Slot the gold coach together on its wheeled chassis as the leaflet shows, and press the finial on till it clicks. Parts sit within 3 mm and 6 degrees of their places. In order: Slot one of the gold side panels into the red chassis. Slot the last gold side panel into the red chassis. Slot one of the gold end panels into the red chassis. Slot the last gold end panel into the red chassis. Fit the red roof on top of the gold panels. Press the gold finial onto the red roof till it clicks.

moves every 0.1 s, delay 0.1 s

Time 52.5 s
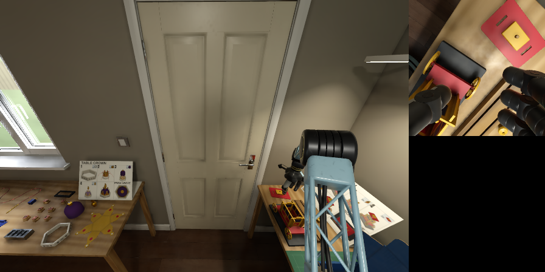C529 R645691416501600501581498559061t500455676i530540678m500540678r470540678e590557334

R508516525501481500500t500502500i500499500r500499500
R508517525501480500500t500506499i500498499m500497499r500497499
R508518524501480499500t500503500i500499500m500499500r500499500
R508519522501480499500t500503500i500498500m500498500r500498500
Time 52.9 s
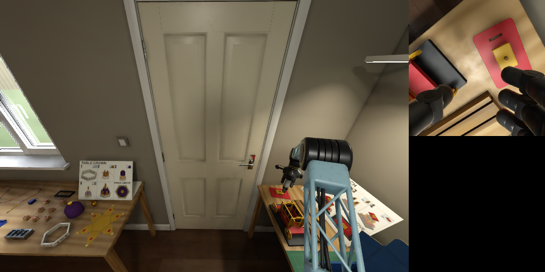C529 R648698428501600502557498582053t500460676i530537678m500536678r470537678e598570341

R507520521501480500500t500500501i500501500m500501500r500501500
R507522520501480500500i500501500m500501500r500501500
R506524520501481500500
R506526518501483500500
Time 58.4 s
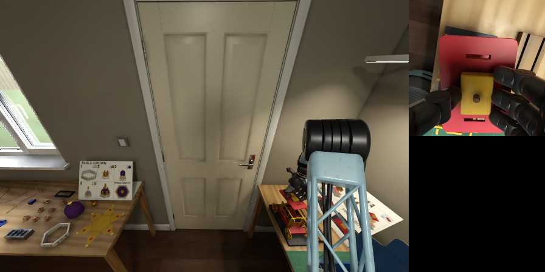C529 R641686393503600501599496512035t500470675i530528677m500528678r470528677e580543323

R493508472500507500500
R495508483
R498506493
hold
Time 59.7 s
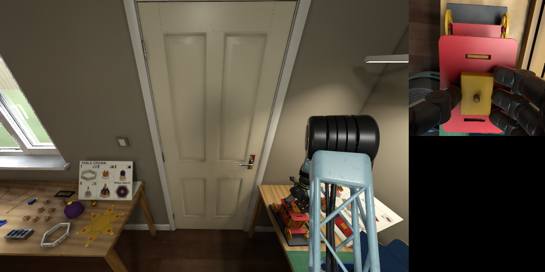C529 R638691382503600501600497504035t500470675i530528677m500528678r470528677e580542322

hold
R500502502
R500502502
R500502502
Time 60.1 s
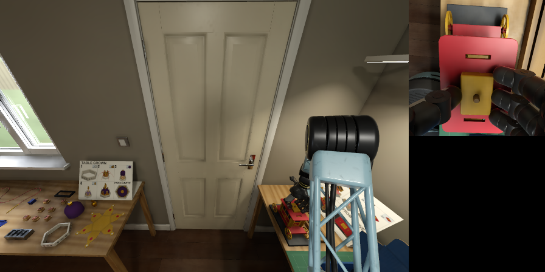C529 R638691383502600501600497504035t500470675i530528677m500528678r470528677e580542322

R500502502
R499503502
R499503501
R500504499
R500506498
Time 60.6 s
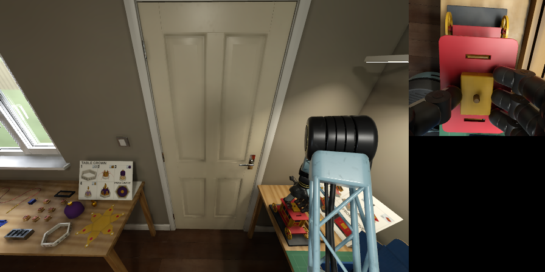C529 R638691384503600501600497504035t500470675i530528677m500528678r470528677e580542322

R499507498
R499509498
R500509499499500500500
R500509499
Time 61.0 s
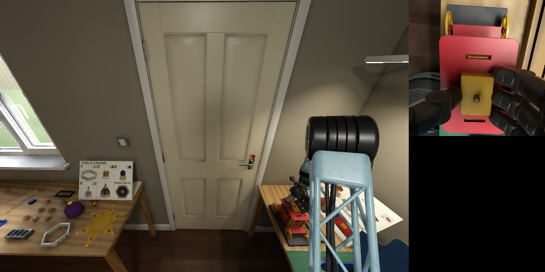C529 R638692383502600501600498504035t500470674i530528677m500528677r470528677e581542322

hold
hold
R500500499
R500493500500500500500
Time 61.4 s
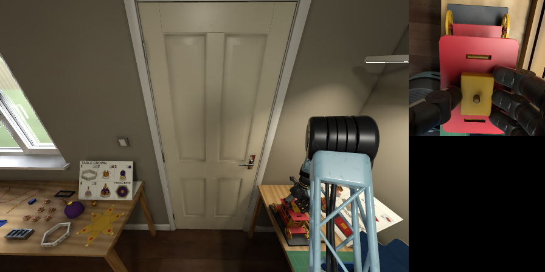C529 R638692383502600500600498504035t500470674i530528677m500528677r470528677e581542322

R500489500
R500490499500500501500
R500499500
R500506500
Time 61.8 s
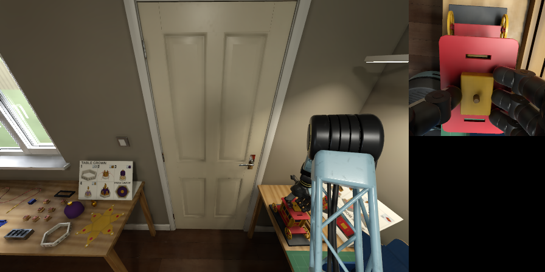C529 R638688383501600500600499504035t500470675i530528677m500528677r470528677e581541321

R500506500
hold
hold
hold
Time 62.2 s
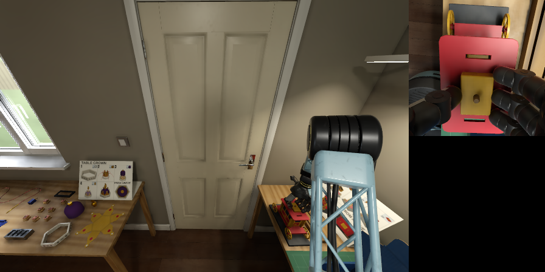C529 R638690383501600500600499504035t500470675i530528677m500528677r470528677e581542321

hold
R500502500501500500500
R500504501
R500504501
R500503500
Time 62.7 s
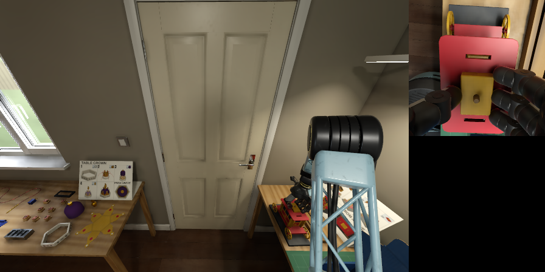C529 R638691383501600501600499504035t500470675i530528677m500528677r470528677e582542322

R500502498
R500502497
R500502497
R500502497
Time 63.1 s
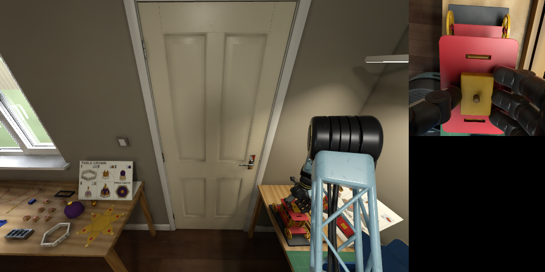C529 R638691382501600501600499504035t500470675i530528677m500528677r470528677e582542321

R500502496
R500503496
hold
R500501500
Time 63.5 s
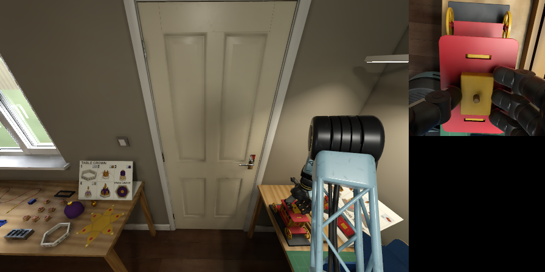C529 R638692381501600501600499504035t500470675i530528677m500528677r470528677e582542321

R500501502
R500502503
R500504503
R500504501
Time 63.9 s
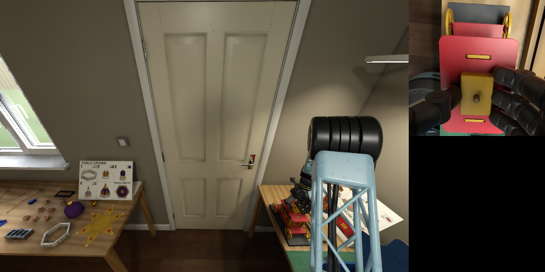C529 R638693382501600501600499504035t500470675i530528677m500528677r470528677e582542322

hold
R500501500
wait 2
Rt500507498i500497499m500497499r500497499
Rt500499500i500499500m500499500r500499500
Ri500501500m500501500r500501500
hold
